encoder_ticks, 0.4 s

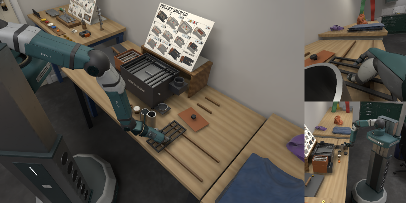R joints 91 100 71 -48 61, 91 -613 761, 52 -51 -68, -70 -71 0, 17, tips 16 25 124, 16 71 125, 6 43 72. Torso joints 849. Base. Camera -554 -568 1658, 71 4 -70, 6 -100 1
3078,3185,2859,1499,2738,17,16,25,124,16,71,125,6,43,72,849,0,0,2048

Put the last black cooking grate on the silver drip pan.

3079,3095,2970,1478,2738,2,18,53,115,19,43,116,6,43,67,849,0,0,2048
